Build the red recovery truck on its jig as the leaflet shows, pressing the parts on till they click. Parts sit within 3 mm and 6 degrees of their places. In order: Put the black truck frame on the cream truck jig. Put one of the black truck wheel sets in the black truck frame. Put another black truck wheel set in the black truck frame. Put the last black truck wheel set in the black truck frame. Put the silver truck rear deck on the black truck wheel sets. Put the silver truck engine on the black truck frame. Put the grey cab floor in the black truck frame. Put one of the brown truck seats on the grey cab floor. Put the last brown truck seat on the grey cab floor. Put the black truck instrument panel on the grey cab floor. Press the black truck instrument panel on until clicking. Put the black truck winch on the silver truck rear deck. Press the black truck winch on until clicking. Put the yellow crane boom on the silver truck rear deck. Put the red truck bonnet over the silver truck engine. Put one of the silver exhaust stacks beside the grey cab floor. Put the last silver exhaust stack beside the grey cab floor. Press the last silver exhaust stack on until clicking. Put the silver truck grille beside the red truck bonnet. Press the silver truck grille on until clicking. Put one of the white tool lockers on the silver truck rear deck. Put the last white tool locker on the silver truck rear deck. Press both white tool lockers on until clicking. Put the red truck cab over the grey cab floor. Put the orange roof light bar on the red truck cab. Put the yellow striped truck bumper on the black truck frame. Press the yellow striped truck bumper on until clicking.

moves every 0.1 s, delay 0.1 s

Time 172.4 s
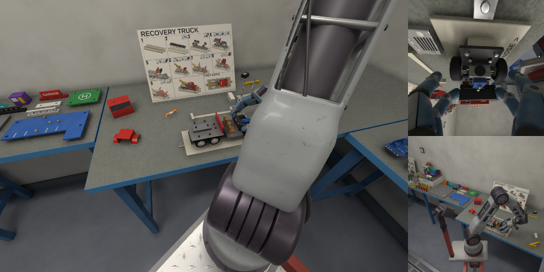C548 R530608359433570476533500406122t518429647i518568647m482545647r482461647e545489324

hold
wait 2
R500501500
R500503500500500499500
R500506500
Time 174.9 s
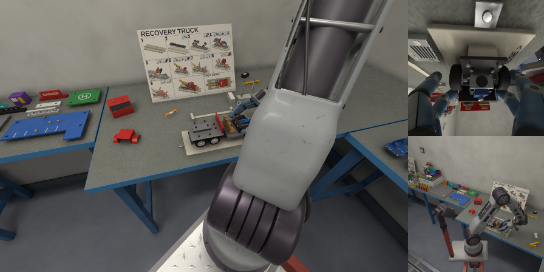C548 R530611359434571476534500406122t518429647i518568647m482548647r482454647e546490326

Rm500499500r500499500
hold
hold
Rt500501500r500501500
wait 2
R501494500
R501487500
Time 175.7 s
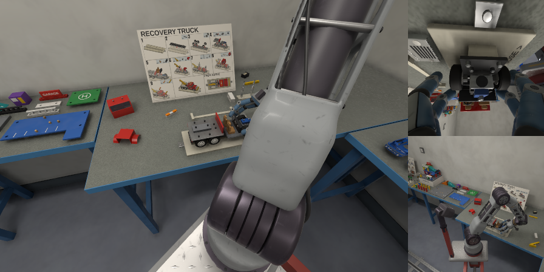C548 R530611359434571476534499406121t518431647i518568647m482548647r482452647e546490326

R502481501
R502481501
R502487501
hold
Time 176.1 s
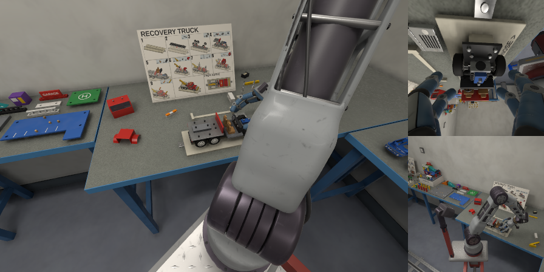C548 R531604360434571476534500406121t518431647i518568647m482548647r482452647e544488322

hold
hold
R499498500502500496500t500509500i500497500m500497500r500504500
R499497499503500491500t500513500i500494500m500493500r500507500
R499496499504500488500t500514500i500491500m500490500r500510500
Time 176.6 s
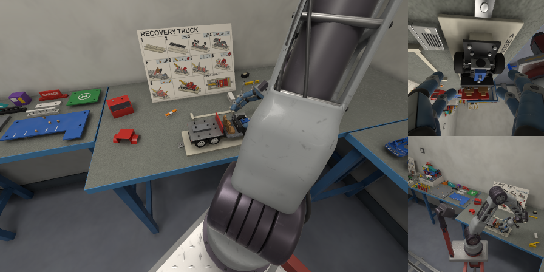C548 R531604360436573477534500406115t518435647i518566647m482547647r482453647e543487321

R499497499504500488500t500512499i500490500m500489500r500511500
R498496499505500488500t500511500i500489500m500489500r500511500
R499496499505500488500t500509500i500489500m500495500r500505500
R498497499504500489500t500509500i500489500m500495500r500505500
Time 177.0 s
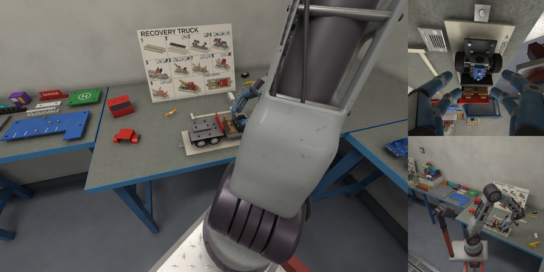C548 R531603359449584482533500406087t518451647i518554647m482535647r482465647e536482313

R498498499504500489500t500508500i500489500
R498498499504500488500t500509500i500489500
R499498499504500488500t500509500i500489500
R498499499504500488500t500505500i500488500
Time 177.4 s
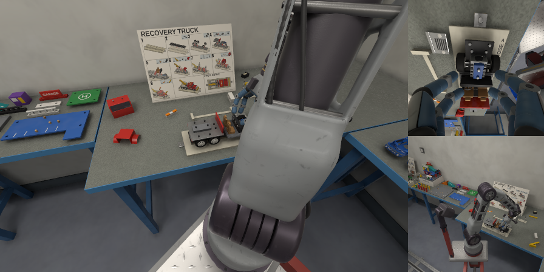C548 R531602359464592487533499406063t518461647i518541647m482532647r482468647e530478306

R498499499505500489500t500505500i500495500
R497499499505500489500t500504500i500495500
R497499499504500489500t500509498i500489497m500488497r500512497
R498502499502500492500t500502500i500498500m500499500r500501500
